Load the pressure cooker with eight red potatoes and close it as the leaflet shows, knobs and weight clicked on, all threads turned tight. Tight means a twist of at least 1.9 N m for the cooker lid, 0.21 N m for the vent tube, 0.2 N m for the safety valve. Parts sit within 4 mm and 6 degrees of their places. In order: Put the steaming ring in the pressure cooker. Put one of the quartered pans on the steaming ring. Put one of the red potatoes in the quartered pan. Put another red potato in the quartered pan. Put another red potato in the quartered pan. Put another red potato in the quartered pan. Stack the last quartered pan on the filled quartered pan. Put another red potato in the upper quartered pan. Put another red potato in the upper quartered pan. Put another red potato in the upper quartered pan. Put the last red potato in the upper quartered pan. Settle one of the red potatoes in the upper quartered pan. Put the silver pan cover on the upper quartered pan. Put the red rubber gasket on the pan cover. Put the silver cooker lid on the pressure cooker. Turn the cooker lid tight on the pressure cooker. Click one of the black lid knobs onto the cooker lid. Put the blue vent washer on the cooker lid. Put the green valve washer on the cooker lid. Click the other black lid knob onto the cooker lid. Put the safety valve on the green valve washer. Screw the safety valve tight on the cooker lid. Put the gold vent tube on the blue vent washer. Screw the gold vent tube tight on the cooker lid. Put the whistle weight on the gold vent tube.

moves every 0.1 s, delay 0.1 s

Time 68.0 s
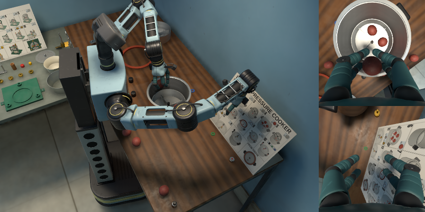C551 R587766458486598515572500569053t519466631i519535631m481534631r481466631e529724412 L509767496520598494470500405005t519508631i519488632m481471632r481530632e483700574

L497543500
L498549500
L498550500
L498551501e516515490
L498551501
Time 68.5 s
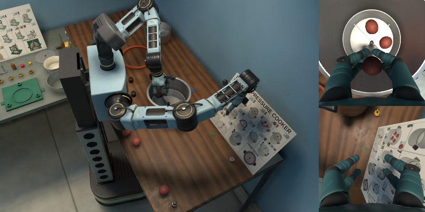C551 R588766458486598515572500569053t519466631i519535631m481534631r481466631e529724412 L509786496519598494470500405005t519508631i519488632m481471632r481530632e489705571

L498548501
L498543500
L498534500
L499524500
L499515501
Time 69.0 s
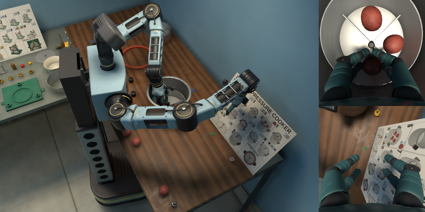C551 R588766458486598515572500569053t519466631i519535631m481534631r481466631e529724412 L509804496519598494470500405005t519508631i519488632m481471632r481530632e496712566

hold
hold
hold
hold
Li500504499m500493500r500506500
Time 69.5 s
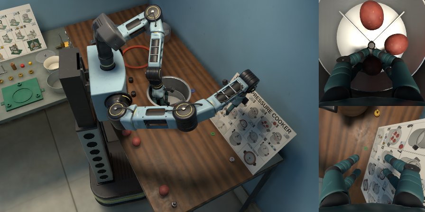C551 R587766458486598515572500569053t519466631i519535631m481534631r481466631e529724412 L509806496520598494469500405005t519508631i519488632m481471632r481530632e497714566

Lm500489500r500510500
Lm500489500r500511500
Li500502500m500493500r500506500
Lm500500499r500500499
Lm500502499r500498499
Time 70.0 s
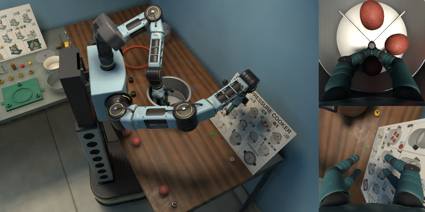C551 R587766458486598515572500569053t519466631i519535631m481534631r481466631e529724412 L509807496520598494469500405001t519508631i519491631m481463632r481537632e497714566

Lm500504499r500496499
Lm500502500r500498500
hold
Lm500499500r500501500
hold
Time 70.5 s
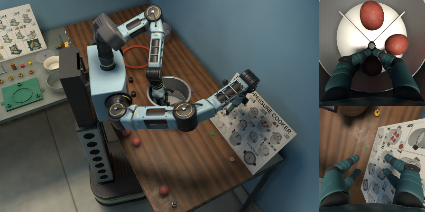C551 R587766458486598515572500569053t519466631i519535631m481534631r481466631e529724412 L509807496520598494470500405001t519508631i519492631m481465631r481535631e497714566

hold
hold
L499500500
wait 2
L499482500t500521500i500479500m500506500r500494500
L499463500t500526500i500474500m500501500r500499500
L500439500
L499427500e473470517
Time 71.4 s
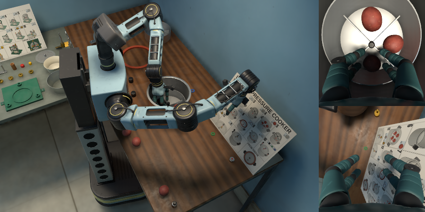C551 R588766458486598515572500569053t519466631i519535631m481534631r481466631e529724412 L509800496520598494470500405038t519528631i519474632m481467631r481533631e495712567

L499424501e472472516
L499430504500502500500
L499447519501509501500
L500465538501517502500
L501482560502527503500
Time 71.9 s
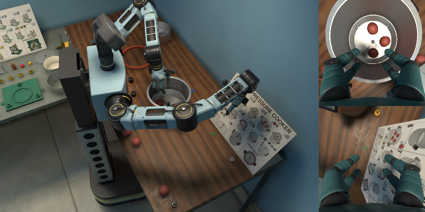C551 R587766457486598515572500569053t519466631i519535631m481534631r481466631e529724412 L509773499520598493465500406052t519534631i519466631m481466631r481534631e484702575

L501493576502534503500
L501499585502538502500e439544562
L500504587501539502500e434545552
L498514581501537501500
L496526573500534501500
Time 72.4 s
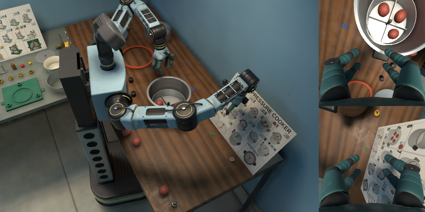C551 R587765458486598515572500569053t519466631i519535631m481534631r481466631e529724412 L510770530512598486425500434052t519534631i519466631m481466631r481534631e463717600

L492541567500531500500
L488553563500529500500
L485560560500528499500
L484562555500526499500
L486556543500520499500
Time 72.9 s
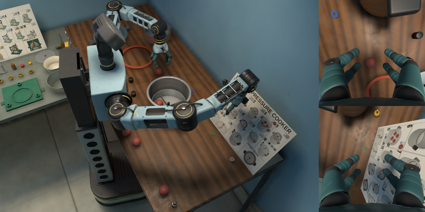C551 R587766458486598515572500569053t519466631i519535631m481534631r481466631e529724412 L507788557505598480404499472052t519534631i519466631m481466631r481534631e440735608

L489546530501514500500
L493530517
L496515507501503500500
L498505502
hold
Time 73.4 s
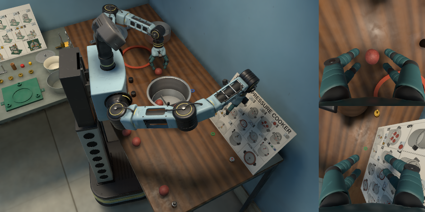C551 R587766458486598515572500569053t519466631i519535631m481534631r481466631e529724412 L504803567502598479401500488052t519534631i519466631m481466631r481534631e432740608

hold
hold
hold
L500499499
L500499498
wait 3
L499500499t500502500i500498500m500498500r500502500
L499503499
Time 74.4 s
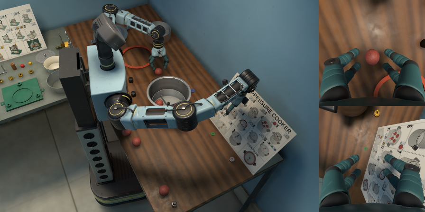C551 R587766458486598515572500569053t519466631i519535631m481534631r481466631e529724412 L504803567502598479401500487052t519534631i519466631m481466631r481534631e432740608

L498514497r500502500
L498526495
L498530494
L499527494
L499517496
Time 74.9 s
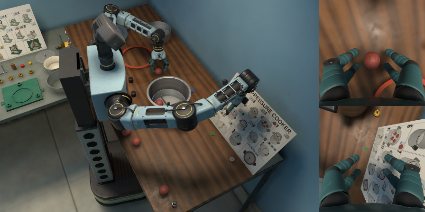C551 R587765458486598515572500569053t519466631i519535631m481534631r481466631e529724412 L504810566502598479401500487056t519536631i519464631m481464631r481536631e434740608

hold
hold
hold
hold
Lt500486500i500509500m500509500r500491500
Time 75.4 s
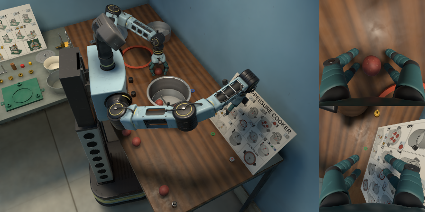C551 R587765458486598515572500569053t519466631i519535631m481534631r481466631e529724412 L503815565502598479401500487056t519536631i519464631m481464631r481536631e435741608

Lt500490502i500505502
Lt500490502i500505502m500509500r500491500
Lt500489501i500505502m500507500r500493500
Lt500487500i500507501m500507500r500492500
Lt500486498i500509500m500509499r500491499
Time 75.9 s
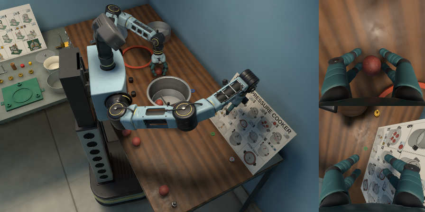C551 R587766458486598515572500569053t519466631i519535631m481534631r481466631e529724412 L503815565502598479401500487033t519521633i519471633m481471631r481529632e435741608

Lt500490498i500509499
Li500509499
Li500509499
Li500509499
hold
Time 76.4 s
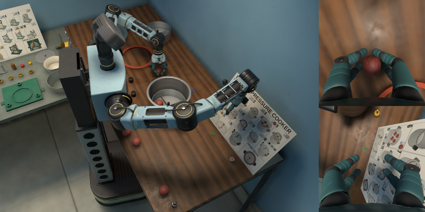C551 R587766458486598515572500569053t519466631i519535631m481534631r481466631e529724412 L503815565502598479401500487008t519508631i519484632m481472632r481528632e435741608

hold
L499493499
L499486499
L500473496500501500500
L501462491500502500500
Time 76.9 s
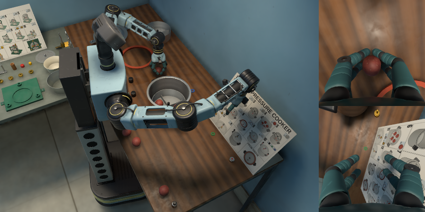C551 R587766458486598515572500569053t519466631i519535631m481534631r481466631e529724412 L503812565502598479401500487003t519508631i519489632m481472632r481528632e435741608

L504452481500504500500
L507446471500506500500e522485500
L510444462500508500500e533479499
L511443457500509500500e540474497
L511443454500509500500e544469493
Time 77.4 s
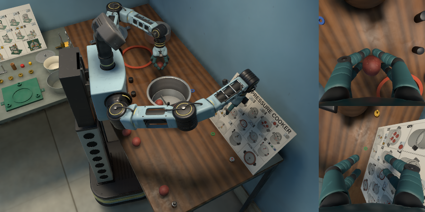C551 R587766458486598515572500569053t519466631i519535631m481534631r481466631e529724412 L506792556501598479400500495003t519508631i519489632m481472632r481528632e439737608

R499499499 L511443453500509500500
L512445450500509500500
L513449446500510501500
L516460435499513501500
L519473426499515500500e564467459
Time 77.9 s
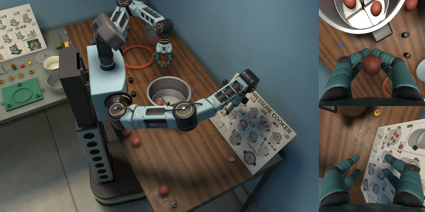C551 R587765458486598515572500569053t519466631i519535631m481534631r481466631e529724412 L511770536498598481400500508003t519508631i519489632m481472632r481528632e458723604

L519486422499515500500e564473452
L518493425499514500500e557479450
L514500438498512500500e545489457
L511505454498509499500
L506506473
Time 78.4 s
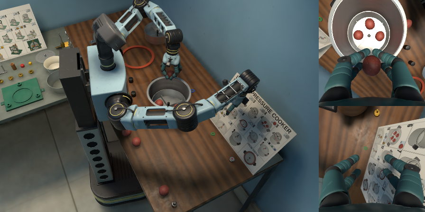C551 R588766458486598515572500569053t519466631i519535631m481534631r481466631e529724412 L518765507493598481404499527003t519508631i519489632m481472632r481528632e482712585

hold
L500501496499501499500
hold
hold
hold
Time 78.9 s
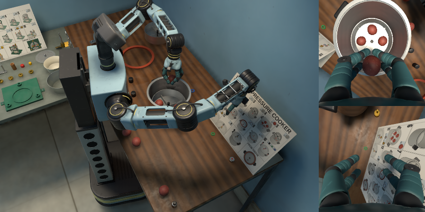C551 R588766458486598515572500569053t519466631i519535631m481534631r481466631e529724412 L520766502494598480405500531003t519508631i519489632m481472632r481528632e487712580

hold
hold
L499500501
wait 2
L498513501
L498527501
L497541501
L498547501
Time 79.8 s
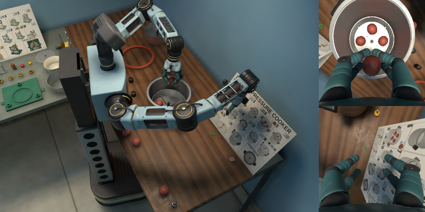C551 R587766458486598515572500569053t519466631i519535631m481534631r481466631e529724412 L520771502494598480405500530003t519508631i519489632m481472632r481528632e487714581

L498550501e507518501
L499550501e508518499
L498550500e508518498
L498550500e509520497
L498546500
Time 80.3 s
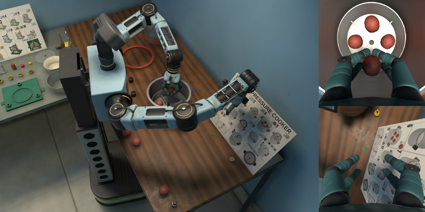C551 R588766458486598515572500569053t519466631i519535631m481534631r481466631e529724412 L519792502493598480405500531003t519508631i519489632m481472632r481528632e490721581

L499539500
L499529500
L499519500
L499510500
hold
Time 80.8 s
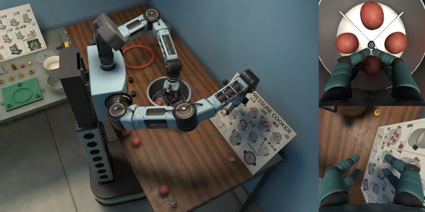C551 R588766458486598515572500569053t519466631i519535631m481534631r481466631e529724412 L519806502493598480405500531003t519508631i519489632m481472632r481528632e493728580

hold
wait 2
Li500506498m500490500r500510500
Li500508498m500489500r500511500
Li500507498m500488500r500512500
Li500501500m500494500r500506500
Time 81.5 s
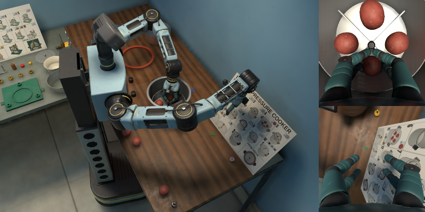C551 R588766458486598515572500569053t519466631i519535631m481534631r481466631e529724412 L519807502494598480405500530000t519508631i519493631m481467632r481533632e493728579

Li500498501m500500499r500500499
Lm500503499r500498499
Lm500504500r500496499
Li500499500m500502500r500498500
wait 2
L499482500t500521500i500479500m500506500r500494500
L499462500t500526500i500473500m500501500r500499500
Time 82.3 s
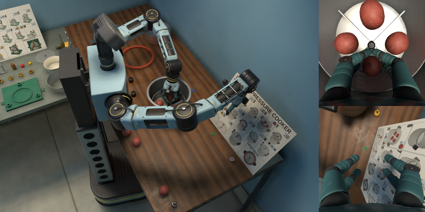C551 R588766458486598515572500569053t519466631i519535631m481534631r481466631e529724412 L519807502494598480405500530001t519509631i519492631m481465631r481535631e493728580

L499438500e489473505
L498424499501500500500i500487499r500502500e488467502
L496417493504500499500e492461491
L494420486509500498500m500499500e498458478
L492438477514500496500r500501500
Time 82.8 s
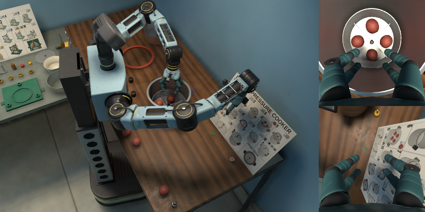C551 R587766458486598515572500569053t519466631i519535631m481534631r481466631e529724412 L519780502495598482405501530052t519534631i519466631m481466631r481534631e489718581

L490458473517500495500
L492478478514500496500
hold
hold
L498499501
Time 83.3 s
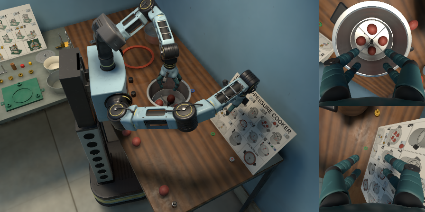C551 R588766457486598515572500569053t519466631i519535631m481534631r481466631e529724412 L517766494500600500405500530052t519534631i519466631m481466631r481534631e492705566

hold
hold
hold
L497502517500493500500t500494500i500506500m500506500r500494500
L496504537500486500500t500488500i500512500m500512500r500488500
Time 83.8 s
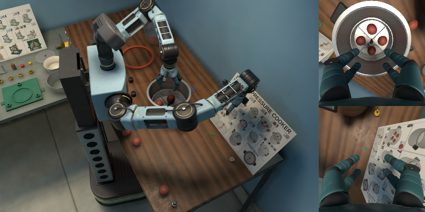C551 R588766458486598515572500569053t519466631i519535631m481534631r481466631e529724412 L516766494500600500405500530052t519534631i519466631m481466631r481534631e492705566

L494506561500477500500t500488500i500512500m500512500r500488500e470505549
L492507576500471500500t500488500i500512500m500512500r500488500e459509557
L490508584500467500500t500497500i500505499m500506499r500494499e449513560
L490509586500466500500t500490497i500516495m500516495r500484495e444520557
L490510586501466501500t500497499i500505499m500506498r500495498e442525551
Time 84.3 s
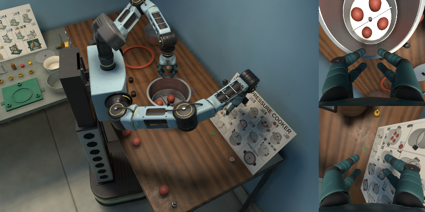C551 R588766458486598515572500569053t519466631i519535631m481534631r481466631e529724412 L515769520501600499400501495024t519520631i519480631m481480631r481520631e479707585

L490511586501466501500t500490497i500514495m500514495r500486495e441530544
L490513586501466501500t500500501i500500501m500501501r500499501e441535537
L490515585501466501500t500503502i500495503m500494503r500505503e442538530
L490516585502466501500i500492503e446538522
L490517585502466501500e450537515
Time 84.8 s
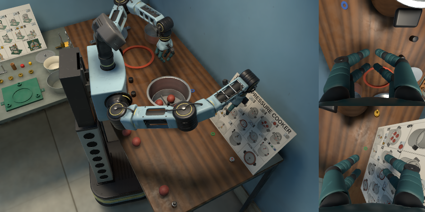C551 R587766458486598515572500569053t519466631i519535631m481534631r481466631e529724412 L511774556500600498414499449013t519515631i519486630m481487630r481513630e454720604

L491517585502465500500e455534509
L490518585502466500500m500499500
L490517585502466500500r500501500
L490517586502466501500
L490517586502466501500
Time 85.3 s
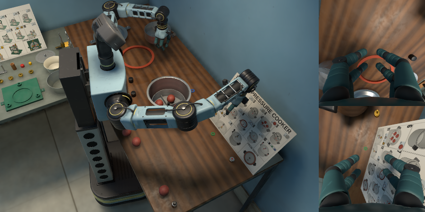C551 R587765458486598515572500569053t519466631i519535631m481534631r481466631e529724412 L508782591500600498447499415019t519517631i519482631m481483631r481517631e435735608

L491518586502466501500
L491517586502466500500
L490517585502466500500
L490517585502466500500
L490517585502466500500
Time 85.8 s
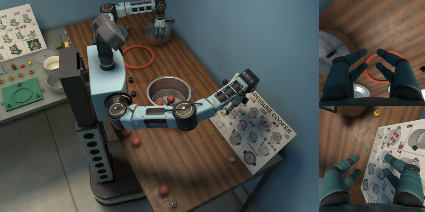C551 R587765458486598515572500569053t519466631i519535631m481534631r481466631e529724412 L505789626500600498493498400019t519517631i519482631m481483631r481518631e431739608

L491517584502467500500
L491517580503468500500
L492518567503473500500
L494518550503480500500
L497513530503488500500
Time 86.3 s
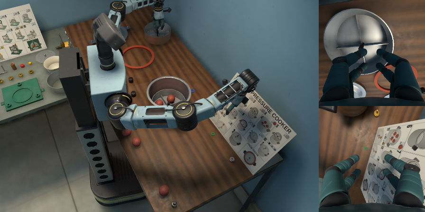C551 R588766458486598515572500569053t519466631i519535631m481534631r481466631e529724412 L502797658500600498537498407019t519517631i519482631m481483631r481518631e444735608

hold
hold
hold
hold
hold
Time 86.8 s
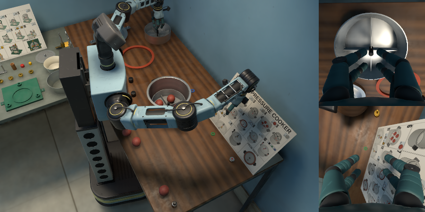C551 R587765458486598515572500569053t519466631i519535631m481534631r481466631e529724412 L502800664500600500543500410019t519517631i519482631m481483631r481518631e451736607

hold
hold
L499498497
hold
hold
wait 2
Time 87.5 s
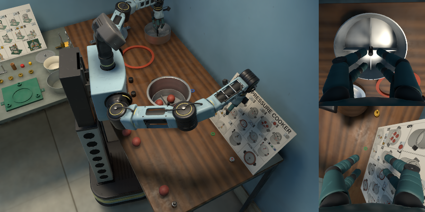C551 R587765458486598515572500569053t519466631i519535631m481534631r481466631e529724412 L502800664500600500543500410019t519517631i519482631m481483631r481518631e450736607

L497511499
L496524500
L495536500
L497539500
L498534499
L499526499
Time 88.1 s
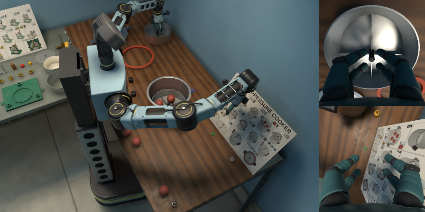C551 R587765458486598515572500569053t519466631i519535631m481534631r481466631e529724412 L501810664500600500543500410019t519517631i519482631m481483631r481518631e452739607

hold
L499506498
hold
hold
hold
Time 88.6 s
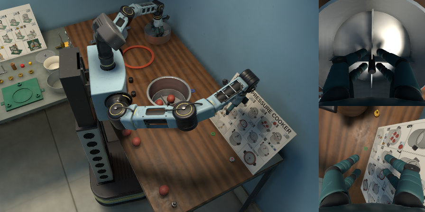C551 R587765458486598515572500569053t519466631i519535631m481534631r481466631e529724412 L501817664500600500543500410019t519517631i519482631m481483631r481518631e454742607

Lt500495500i500504501m500505500r500494500
hold
Lt500494500i500504500m500505500
Lt500494500i500506500m500505500r500494500
Lt500495500i500506500m500505500r500494500
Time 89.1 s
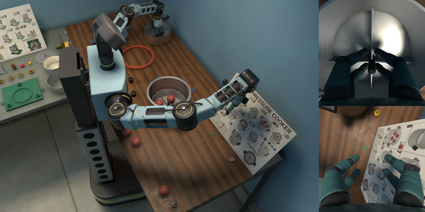C551 R587765458486598515572500569053t519466631i519535631m481534631r481466631e529724412 L501817664500600500543500410010t519512631i519486631m481487631r481512631e454742607

Lt500494500m500505500r500494500
Lt500495500i500506500m500505500r500494500
Lt500498499i500502499m500502499r500498499
Lt500489494i500517491m500518491r500483491
Lt500479486i500532478m500532478r500468477
L499498499t500472481i500539468m500540468r500461467
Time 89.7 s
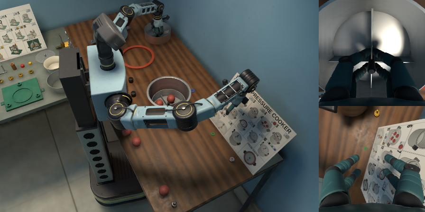C551 R587766458486598515572500569053t519466631i519535631m481534631r481466631e529724412 L501817664500600500543500410000t519507631i519492631m481492631r481507631e454742607

L499492499
L499485498t500474482
L499472498i500538469
L499462496
L500453486
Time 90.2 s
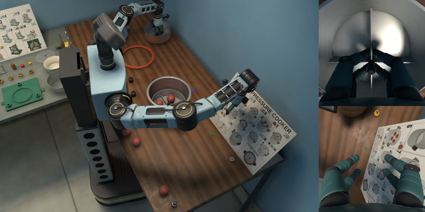C551 R588766458486598515572500569053t519466631i519535631m481534631r481466631e529724412 L501813664500600500543500410000t519505630i519493630m481493631r481505631e452740607

L502451472
L503457452
L505465436
L506471425
L507474420
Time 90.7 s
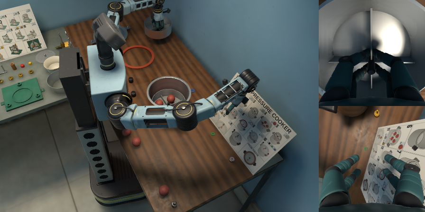C551 R587765458486598515572500569053t519466631i519535631m481534631r481466631e529724412 L502797652500600501543501410000t519505630i519493630m481493631r481505631e438737608

L507475418
L507475417
L507475417
L506476418498499500500
L506476418
